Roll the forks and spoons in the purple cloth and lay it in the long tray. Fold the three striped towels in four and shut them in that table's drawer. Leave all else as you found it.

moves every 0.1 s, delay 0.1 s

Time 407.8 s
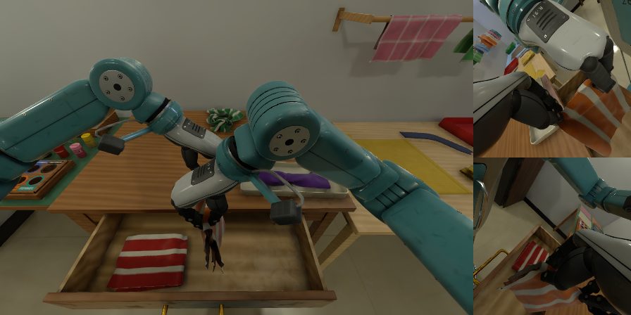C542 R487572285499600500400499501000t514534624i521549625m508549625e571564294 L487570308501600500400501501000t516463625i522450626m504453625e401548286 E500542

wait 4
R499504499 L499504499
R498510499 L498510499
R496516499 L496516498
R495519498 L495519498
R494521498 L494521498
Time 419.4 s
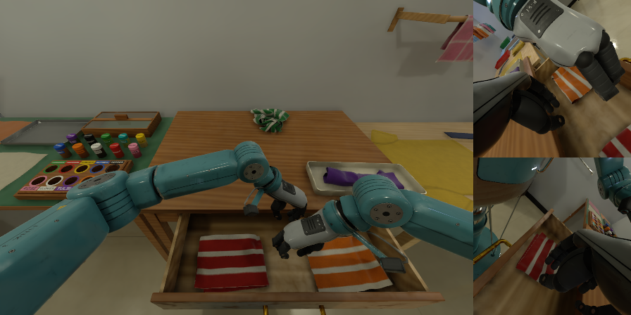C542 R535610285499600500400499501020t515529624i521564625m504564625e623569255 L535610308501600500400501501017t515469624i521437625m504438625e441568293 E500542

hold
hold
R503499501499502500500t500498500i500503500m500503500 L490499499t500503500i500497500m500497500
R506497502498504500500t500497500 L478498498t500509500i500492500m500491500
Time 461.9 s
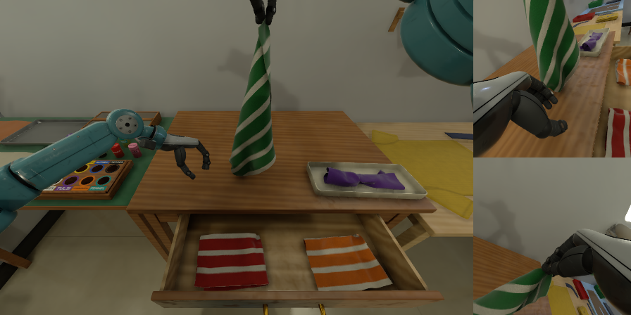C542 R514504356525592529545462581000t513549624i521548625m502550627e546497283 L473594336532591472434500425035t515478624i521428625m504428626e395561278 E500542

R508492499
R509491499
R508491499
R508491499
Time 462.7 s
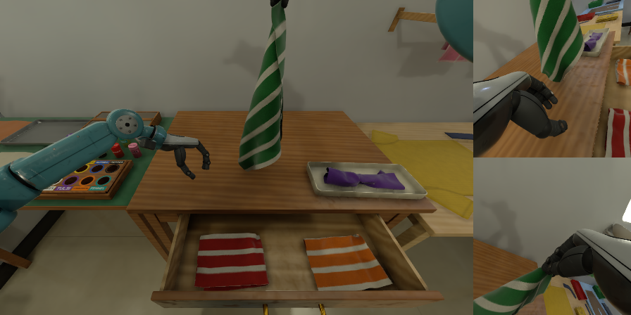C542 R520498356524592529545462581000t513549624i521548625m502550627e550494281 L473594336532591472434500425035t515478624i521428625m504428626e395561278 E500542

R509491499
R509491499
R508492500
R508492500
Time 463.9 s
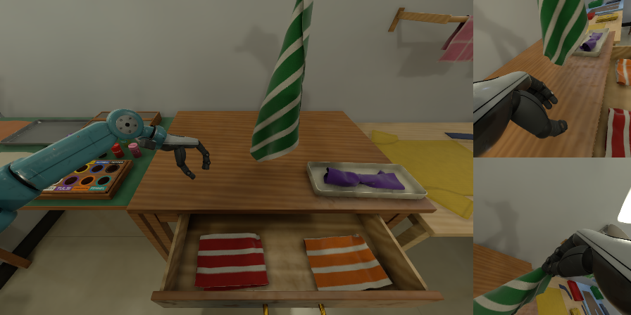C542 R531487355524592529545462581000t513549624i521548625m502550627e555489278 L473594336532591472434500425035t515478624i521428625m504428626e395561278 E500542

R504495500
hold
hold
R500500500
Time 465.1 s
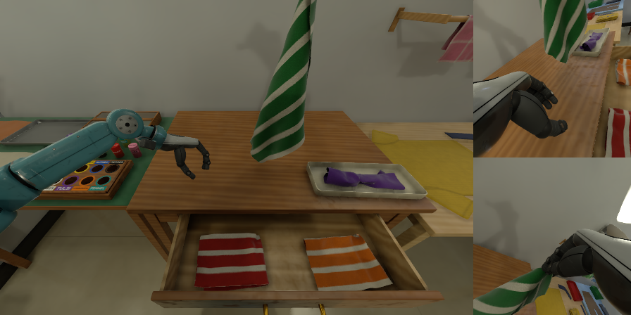C542 R533485354524592529545462581000t513549624i521548625m502550627e555488277 L473594336532591472434500425035t515478624i521428625m504428626e395561278 E500542

hold
hold
hold
hold
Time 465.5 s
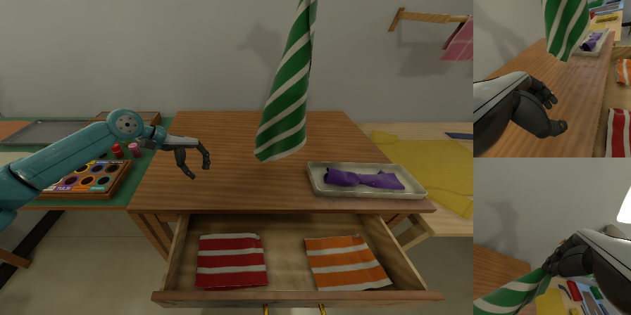C542 R533485354524592529545462581000t513549624i521548625m502550627e555488277 L473594336532591472434500425035t515478624i521428625m504428626e395561278 E500542

hold
hold
hold
hold
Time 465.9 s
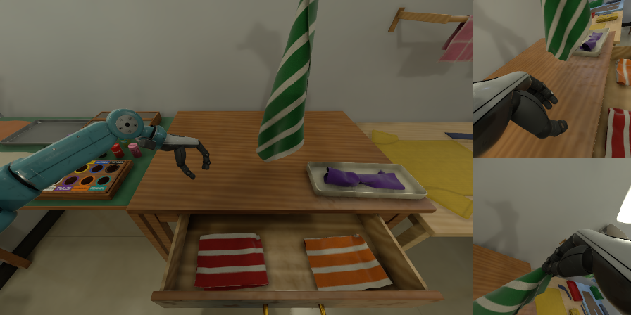C542 R533485354524592529545462581000t513549624i521548625m502550627e555488277 L473594336532591472434500425035t515478624i521428625m504428626e395561278 E500542

hold
hold
hold
hold
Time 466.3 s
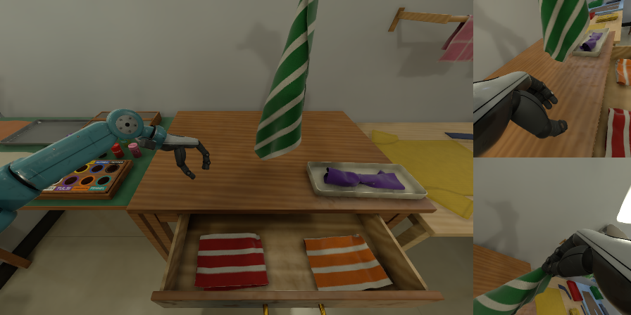C542 R533485354524592529545462581000t513549624i521548625m502550627e555488277 L473594336532591472434500425035t515478624i521428625m504428626e395561278 E500542

hold
hold
hold
hold
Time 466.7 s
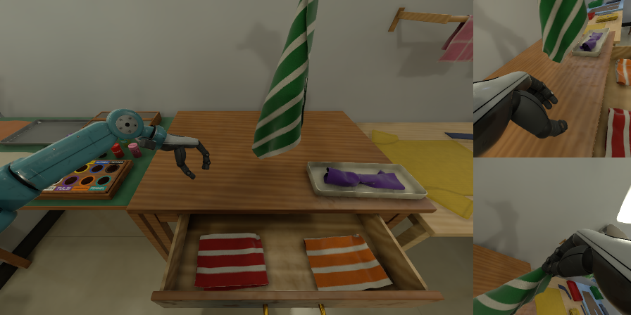C542 R533485354524592529545462581000t513549624i521548625m502550627e555488277 L473594336532591472434500425035t515478624i521428625m504428626e395561278 E500542

hold
hold
hold
hold
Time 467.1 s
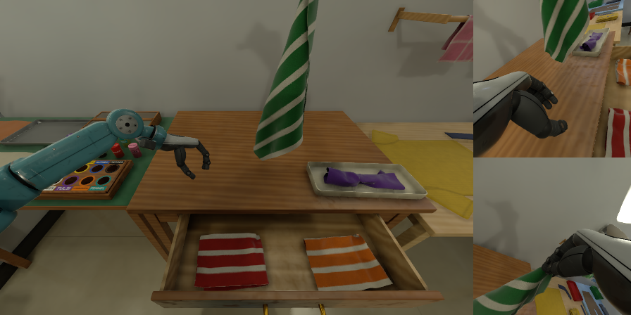C542 R533485354524592529545462581000t513549624i521548625m502550627e555488277 L473594336532591472434500425035t515478624i521428625m504428626e395561278 E500542

hold
hold
hold
hold
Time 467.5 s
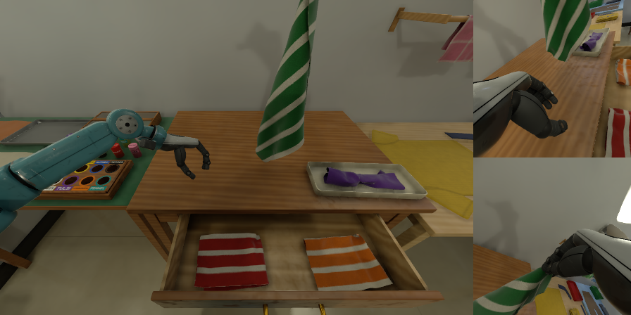C542 R533485354524592529545462581000t513549624i521548625m502550627e555488277 L473594336532591472434500425035t515478624i521428625m504428626e395561278 E500542

hold
hold
hold
hold
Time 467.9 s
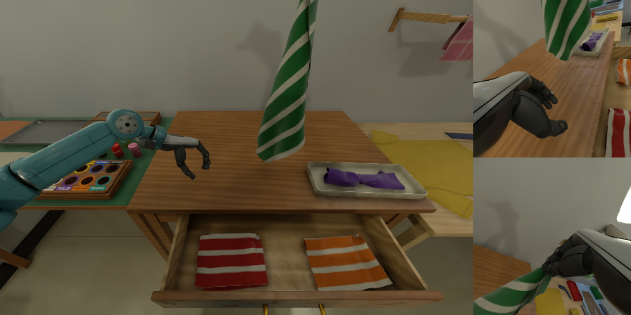C542 R533485354524592529545462581000t513549624i521548625m502550627e555488277 L473594336532591472434500425035t515478624i521428625m504428626e395561278 E500542

hold
hold
hold
hold
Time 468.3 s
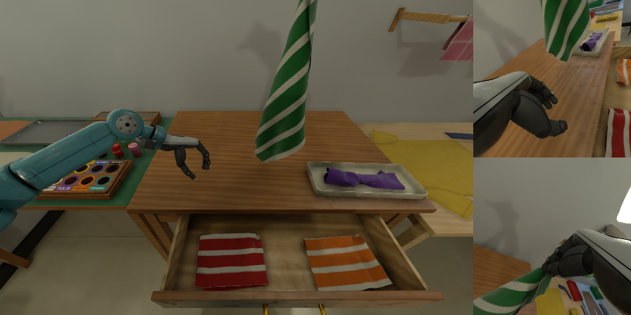C542 R533485354524592529545462581000t513549624i521548625m502550627e555488277 L473594336532591472434500425035t515478624i521428625m504428626e395561278 E500542

hold
hold
hold
hold
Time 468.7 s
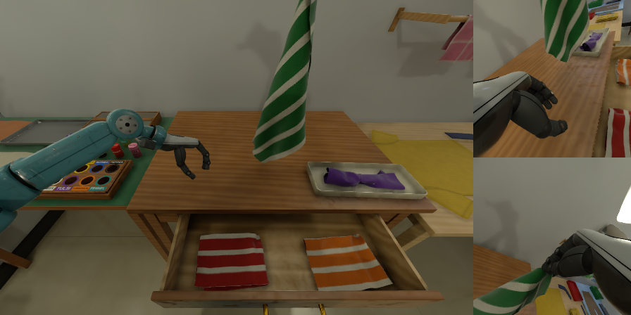C542 R533485354524592529545462581000t513549624i521548625m502550627e555488277 L473594336532591472434500425035t515478624i521428625m504428626e395561278 E500542

hold
hold
hold
hold
L505500498503501503500
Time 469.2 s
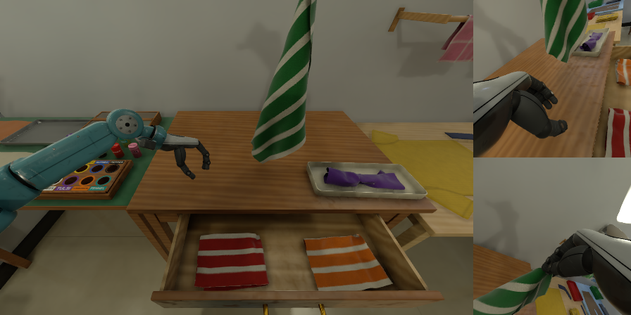C542 R533485354524592529545462581000t513549624i521548625m502550627e555488277 L473594336532591472434500425035t515478624i521428625m504428626e395561278 E500542

L510500495506502506500e500493503
L516500492509503509500
L519500490511503511500
L522499489513504512500
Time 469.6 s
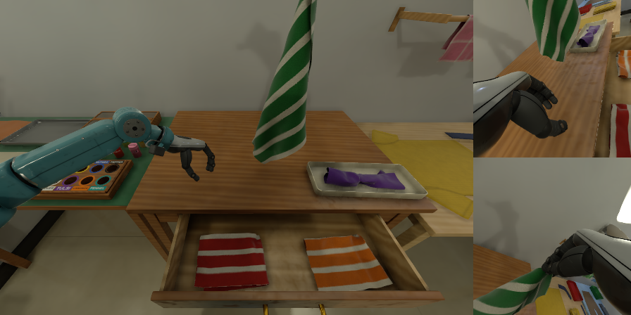C542 R533485354524592529545462581000t513549624i521548625m502550627e555488277 L477594334522596480432501427035t515478624i521428625m504428626e395559280 E500542

L522500489513504512500
L522501490513504512500
L522501491513505513500
L522501493513505513500
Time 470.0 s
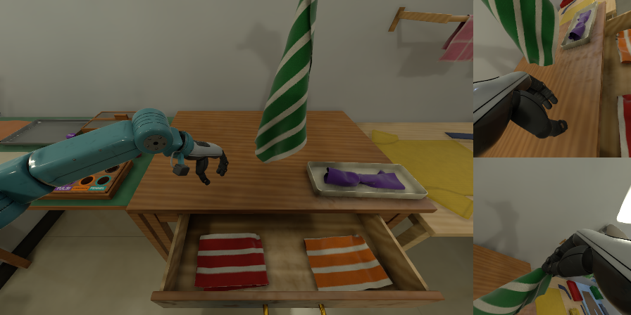C542 R533485354525592529545462581000t513549624i521548625m502550627e555488277 L486594331504600499427502431035t515478624i521428625m504428626e400557284 E500542

L522502494512504512500
L522502495513504512500
L521502496513504512500
L521502496514503511500
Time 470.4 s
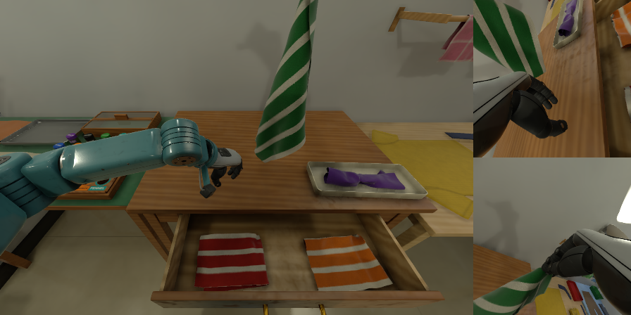C542 R533485354525592529545462581000t513549624i521548625m502550627e555488277 L495595329486597518423501436035t515478624i521428625m504428626e410555290 E500542

L520503497515503510500
L519504498515503510500
L518505498515503510500e528497508
L518505498515502510500
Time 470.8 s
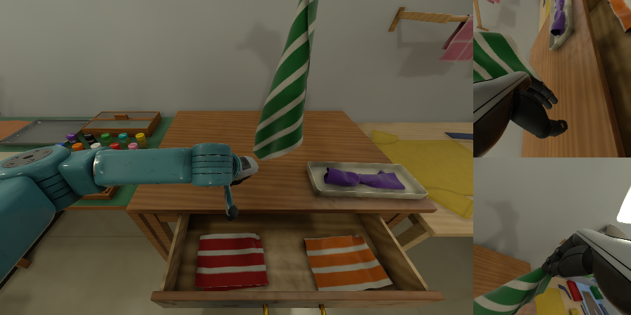C542 R533485354525592529545462581000t513549624i521548625m502550627e555488277 L502596329473588538420502440035t515478624i521428625m504428626e421555294 E500542

L519505499516503510500
L519505499516503510500
L519505499515503510500
L519505499515502510500
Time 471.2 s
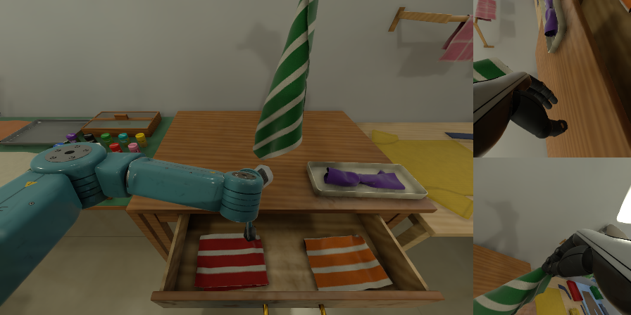C542 R533485354525592529545462581000t513549624i521548625m502550627e555488277 L510597329463572558417504444035t515478624i521428625m504428626e434555296 E500542

L520505500515502510500
L522504501515503510500
L524504503515502509500
L530503509514499509500e539517489
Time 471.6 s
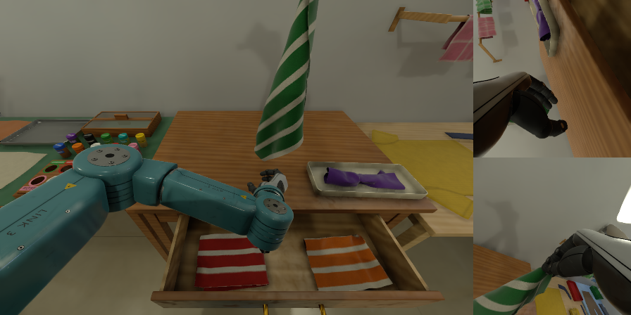C542 R533485354525592529545462581000t513549624i521548625m502550627e555488277 L518598330456552574415503447035t515478624i521428625m504428626e448556296 E500542

L535502517513496509500e544525483
L534501525513494509500e544524479
L526501530513494509500e539520478
L506498532510494507500e520516485
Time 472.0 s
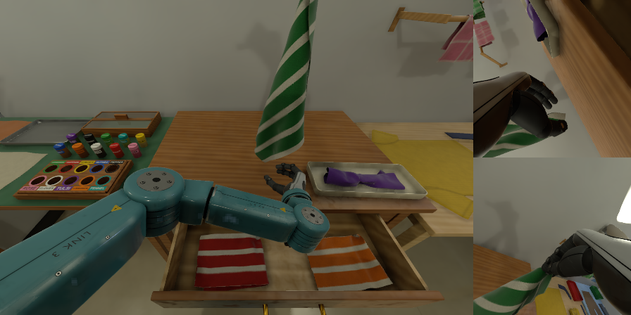C542 R533485354525592529545462581000t513549624i521548625m502550627e555488277 L532598338446530578418503442035t515478624i521428625m504428626e466564290 E500542

L488496531506494504500e500513494
L482497526e490511500
L486499518e488509501
L493499508e492506500
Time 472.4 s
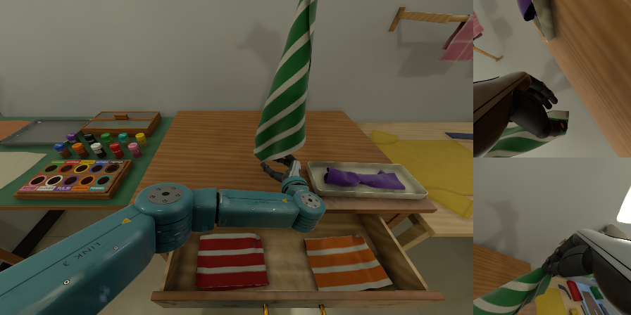C542 R533485354525592529545462581000t513549624i521548625m502550627e555488277 L528597350439521576423503437035t515478624i521428625m504428626e470570286 E500542

hold
L499500500
hold
hold
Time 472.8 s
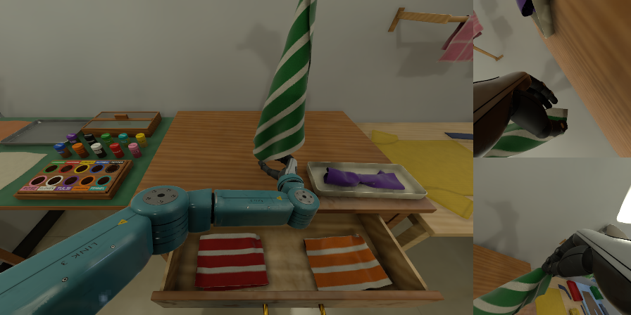C542 R533485354524592529545462581000t513549624i521548625m502550627e555488278 L527597351439521577422504437035t515478624i521428625m504428626e468571286 E500542

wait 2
Lt500498500i500501500m500503499
Lt500495500i500503500m500506499
Li500503500m500505500
Lt500496500i500503500m500504500
Lt499496500i500503500m500504500
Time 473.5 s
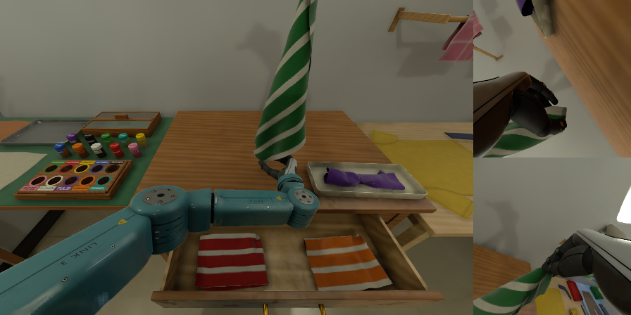C542 R533485354524592529545462581000t513549624i521548625m502550627e555488278 L527597351439521577422504437028t516474624i521430625m504433625e468571286 E500542

Li500503500m500505500
Lt500496500i500503500m500505500
Lt500496500i500503500m500505500
Lt500496500i500503500m500505500
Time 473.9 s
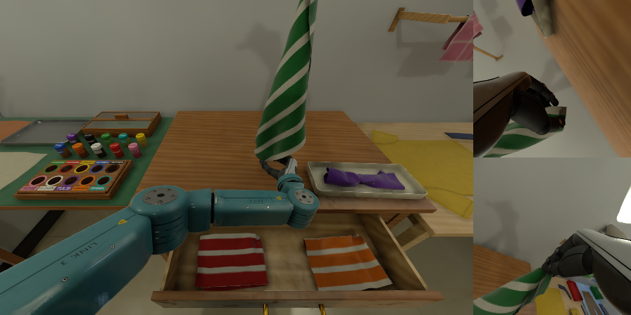C542 R533485354524592529545462581000t513549624i521548625m502550627e555488278 L527597351439521577422504437020t515470624i521434625m504438625e468571286 E500542

Lt500496500i500503500m500505500
Lt500496500i500503500m500505500
Lt500496500i500504500m500505500
Lt500496500m500505500
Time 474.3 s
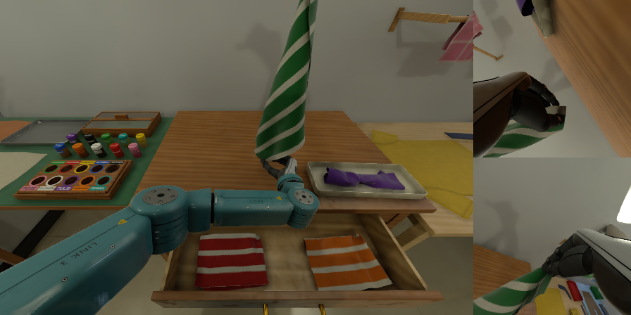C542 R533485354524592529545462581000t513549624i521548625m502550627e555488278 L527597351439521577422504437010t515465624i521438625m504444625e468571286 E500542

Lt500496500i500504500
Lt500496500i500504500m500503500
Lt500496500i500504500m500505500
Lt500496500i500504500
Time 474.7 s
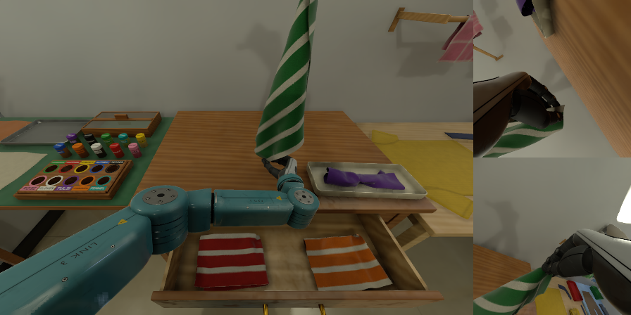C542 R533485354524592529545462581000t513549624i521548625m502550627e555488278 L527597351439521577422504437000t515461624i521442625m504449625e468571286 E500542

Lt500495500i500504500
Lt500493499i500505500
Li500505500
Lt499498499i500507499
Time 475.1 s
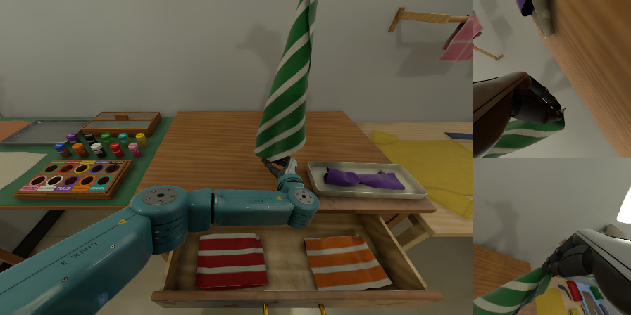C542 R533485354524592529545462581000t513549624i521548625m502550627e555488278 L527597351439521577422504437000t516459626i521445626m503451627e468571286 E500542

Lt499497499i500505499
Lt500486495i499510496m501506497
Lt502474490i498516493m501509495
Lt503466484i498521490m502512493
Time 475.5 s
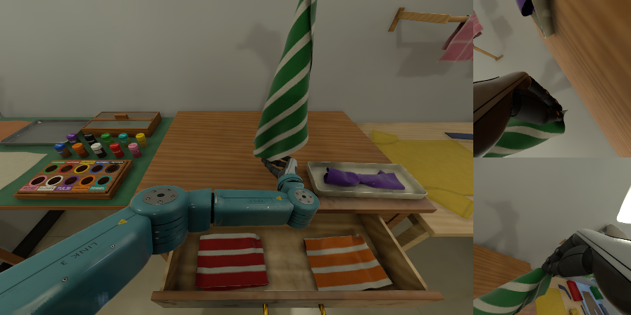C542 R533485354524592529545462581000t513549624i521548625m502550627e555488278 L527597351439521577422504437000t516460626i521448626m504451626e468571286 E500542

Li499521489
Li500522489
hold
hold
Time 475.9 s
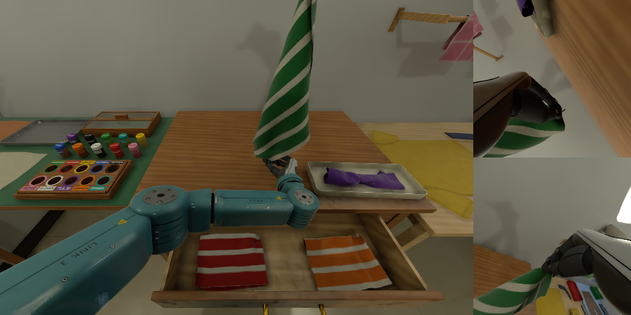C542 R533485354524592529545462581000t513549624i521548625m502550627e555488278 L527597351439521577422504437000t515456625i521447626m503455625e468571286 E500542

hold
hold
hold
hold
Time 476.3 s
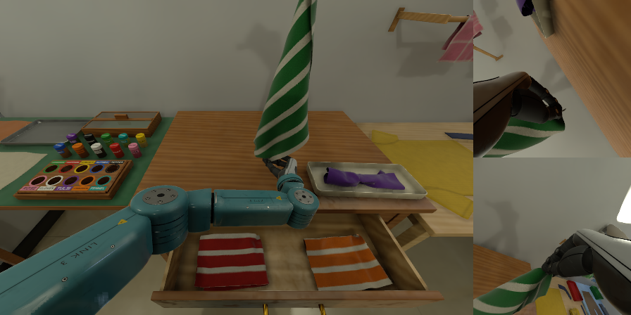C542 R533485354524592529545462581000t513549624i521548625m502550627e555488278 L527597351439521577422504437000t516456625i521447626m503455625e468571286 E500542

hold
hold
hold
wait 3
R501503500500499501500 L498498500498501499500
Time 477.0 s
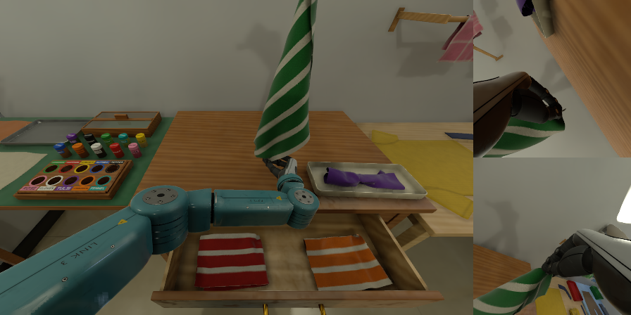C542 R533485354524592529545462581000t513549624i521548625m502550627e555488278 L527597351439521577422504437000t516456625i521447626m503455625e468571286 E500542

R503506500501498501500 L495495500495503497500
R504510500501497502500 L492491501492505495500
R504514500501497503500 L489488501490506494500
R504515500501497503500 L488486501490507493500
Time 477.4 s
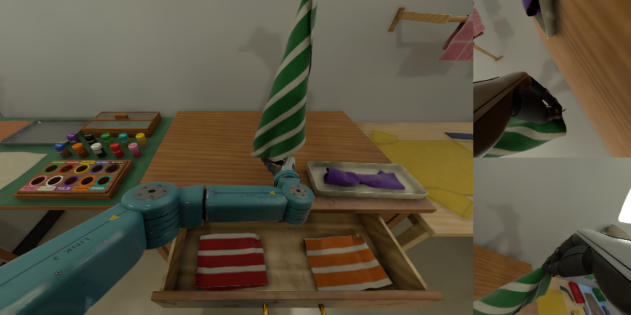C542 R534487355522592531543462582000t513549624i521548625m502550627e561489279 L525595351443529577420503440000t516456625i521447626m503455625e462571288 E500542

R505515500501497503500 L487485501489507493500
R504516500501496503500 L486484501489507493500
R504516501501496503500 L485484501489507493500
R503516501501496503500 L485484501489508493500
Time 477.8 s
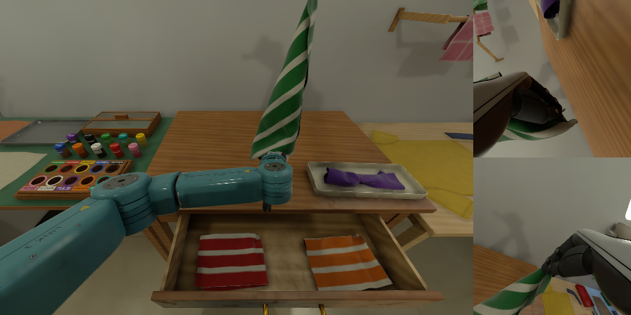C542 R535494355517593534541462583000t513549624i521548625m502550627e571492281 L520589351455546577414502448000t516456625i522447626m503455625e450568292 E500542

R503517500501496504500 L485484501489508494500
R503517500501495505500 L483483500489508496500e472486505
R503517500501494505500e521510501 L482482499489509497500
R503518500501494505500e521510500 L481481498488510497500
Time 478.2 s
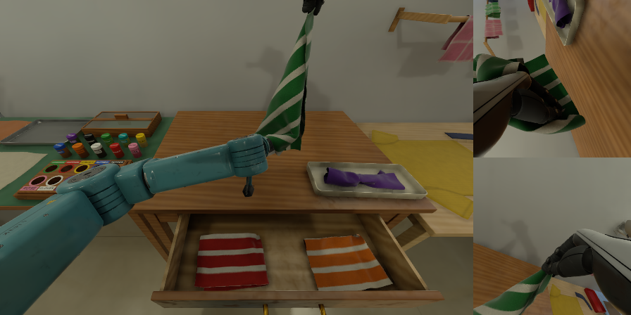C542 R536501355509593537538463585000t513549624i521548625m502550627e580497282 L514583351468561572409502459000t516456625i522447626m503455625e437564294 E500542

R502518500500495505500 L481481498488510498500
R502518500500494506500 L480480498489509498500
R502519501501494506500 L480480497489509498500
R503519501501494505500 L480479496488509498500
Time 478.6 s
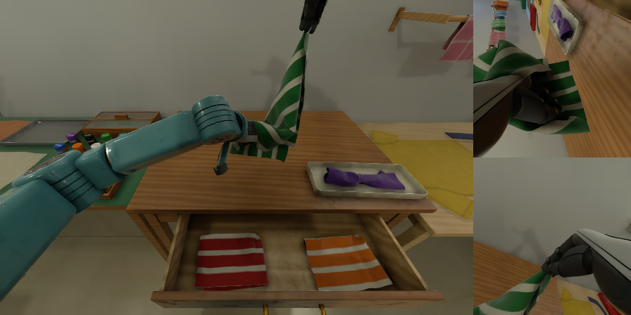C542 R537509355499593538533464587000t513549624i521548625m502550627e588502282 L506575350481574565404499472000t515456625i522448626m503455625e426558295 E500542

R502519500501494505500 L480479496488510497500
R502520500500494505500 L480479497488510497500
R502521500500495505500 L481479497489510498500
R502521500500495506500 L482478496490510501500
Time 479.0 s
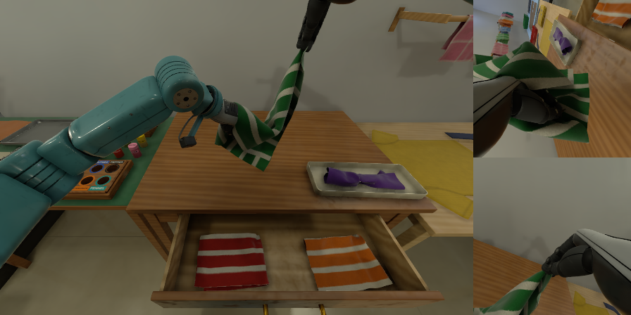C542 R537517355489592539528465590000t513549623i521548625m502550627e596509282 L498567348492584554401499486000t515456625i522448626m503455625e418552294 E500542

R501521500500494507500e517515496 L483478495492511504500
R500522500499493507500 L484476495494512506500
R499523499499494508500 L484476495495512507500
R499524499499494508500 L484476494495512507500
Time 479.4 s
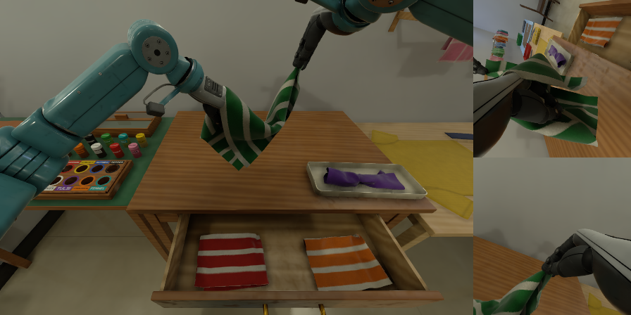C542 R537526355478590537523468592000t513549623i521548625m502550627e603516281 L491558346496589545400494502000t515456625i522448626m503455625e416545294 E500542

R498525499499494508500 L484475494495512508500
R498525499499494507500 L484474494496512508500
R498524499499494507500 L485475495496512508500
R497523499499494508500 L487476496496512508500
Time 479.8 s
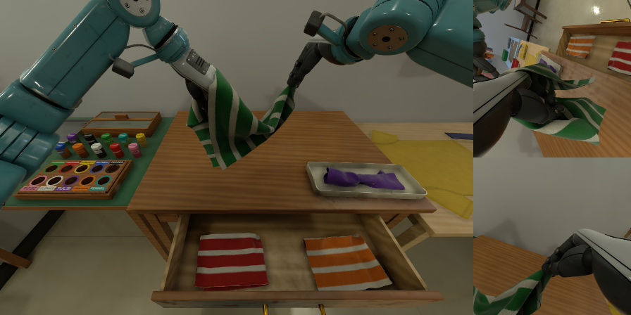C542 R536537355465587533519472594000t513549623i521548625m502550627e609525279 L484547343494592540403484521000t515456624i522449626m503455625e419536295 E500542

R497523499498494508500 L489476496496512508500
R498521499498494507500e509512494 L492477496496512508500
R497520499499494507500 L493479497497512508500e516471498
R497519499499496506500 L495480498501511509500e512471495
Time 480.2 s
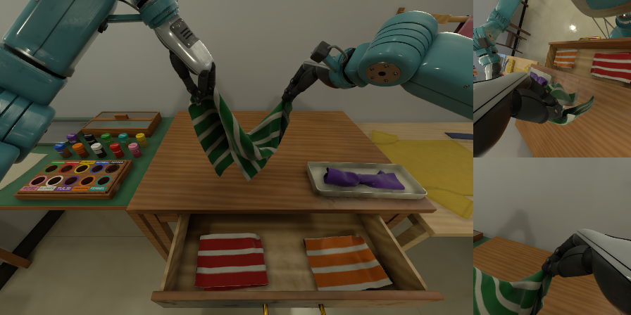C542 R534546354453584528513475596000t513550623i521548625m502550627e613531277 L479537341490593536411476539000t515456624i522449625m503455625e425526295 E500542

R497519498498497506500 L496479498504511509500e510471494
R498519498498497505500 L496480498504511508500e509473492
R498518499498497505500 L496481498504512508500e510474492
R497518500498497505500 L496482498504512509500e511476491
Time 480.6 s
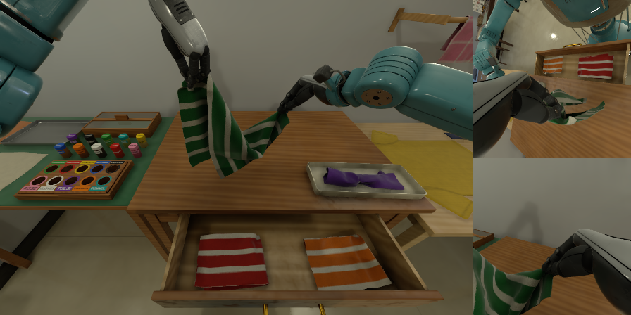C542 R533554353444580523510478597000t513550623i521548625m502550627e615536276 L477529341485590540422464552000t515455624i522449625m503455625e429514293 E500542

R497516500498498505500 L496481498505512509500e511477491
R497516499498498505500 L497481498505511508500e511479491
R497517498498497505500 L497482498505511508500e512481492
R497516499498497505500 L497483499504512509500e513481489
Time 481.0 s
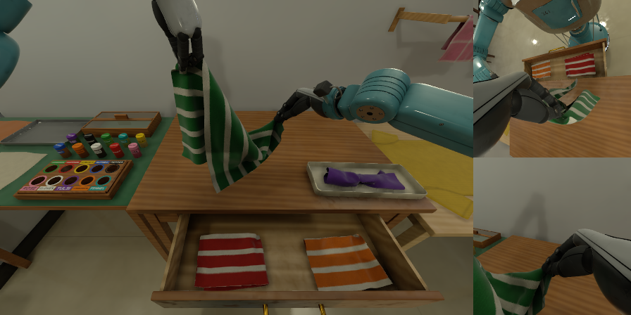C542 R531561353438576519508482598000t513550623i521548625m502550627e616541275 L475520340482585549437452561000t515455624i522449625m503455625e434504289 E500542

R497515499497497505500 L498484499504512509500e513481489
R497514499498497505500 L498483498505512508500e511483490
R497514499498498505500 L498484498505512508500e510486491
R497514499498498505500 L498485499504511508500e512486490
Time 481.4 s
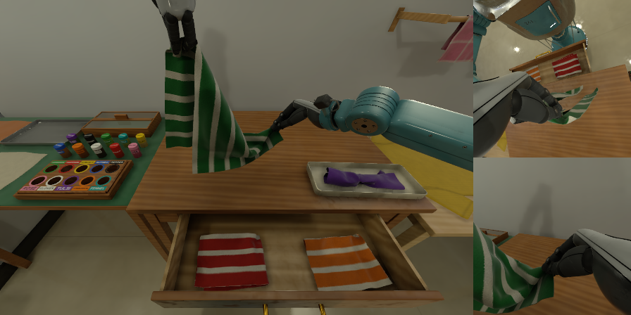C542 R529567352432572513505486599000t513550623i521548625m502550627e617544274 L474513340481580558455441567000t515455624i522449625m503455625e439496285 E500542

R497512499498498505500 L499485500504511508500e512486489
R497510499498498504500 L500488499504509507500e508489491
R497506500499498503500t506526487 L500493499503506505500e504493494
L500497500
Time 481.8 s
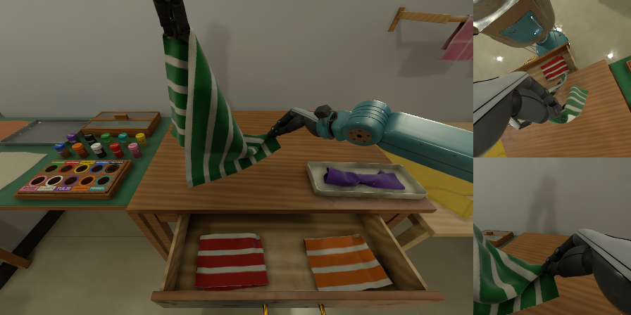C542 R528572351427567509503489599000t513550623i521548625m502551627e617547274 L473506340482574565473433569000t515455624i522449625m503455625e443491281 E500542

R500501500
hold
hold
hold
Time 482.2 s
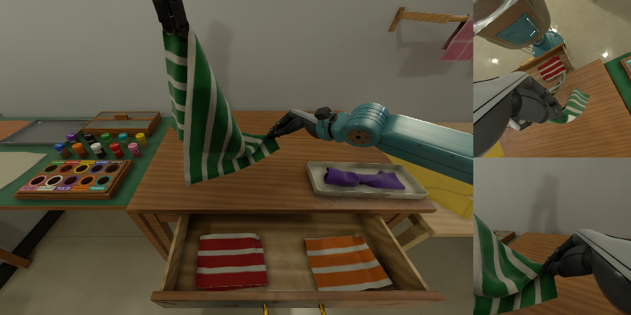C542 R528572351426566509502489599000t513550623i521548625m502551627e617548273 L473505340482573566476432569000t515455624i522449625m503455625e444490280 E500542

hold
hold
hold
hold
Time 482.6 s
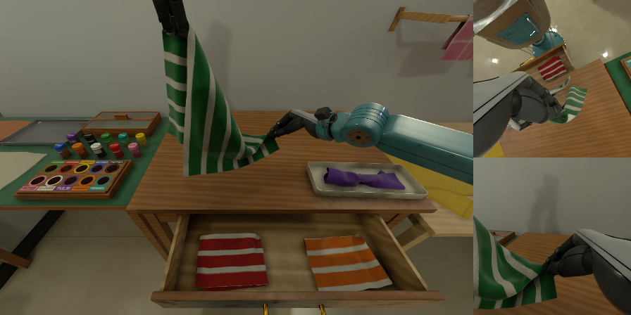C542 R528572351426566509502489599000t513550623i521548625m502551627e617548273 L473505340482573566476432569000t515455624i522449625m503455625e444490280 E500542

hold
hold
hold
hold
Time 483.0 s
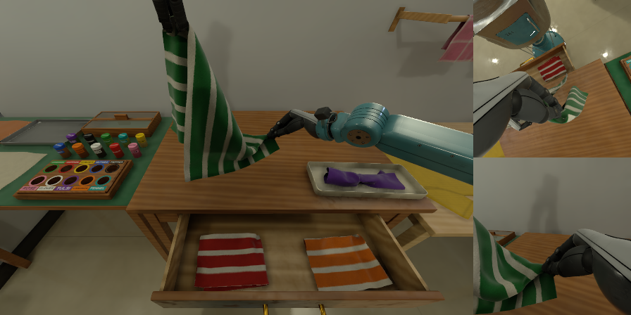C542 R528572351426566509502489599000t513550623i521548625m502551627e617548273 L473505340482573566476432569000t515455624i522449625m503455625e444490280 E500542

hold
hold
hold
hold
